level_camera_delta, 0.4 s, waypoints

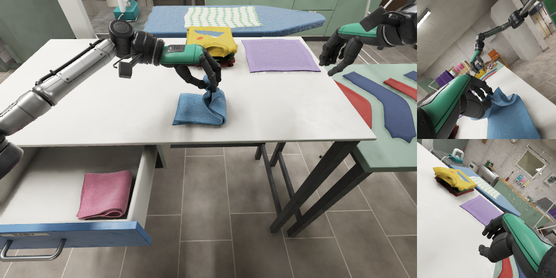R 313 272 479, -11 98 18, -18 -20 96, 22, tips 15 28 124, 21 65 126, 4 65 126, -12 67 122, -28 69 109. L 2 303 433, 53 85 0, -85 53 2, 0, tips 15 -44 121, 29 -57 125, 4 -62 126, -13 -54 121, -27 -55 110. Base. Head 0 42. Camera 1283, 0 76 65, 100 0 0

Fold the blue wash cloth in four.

R500500500500500500501t500500500i500500500m500500500r500501500l500500500 L472518500500500487500t504471485i490519492m501513494r500502500l500501500
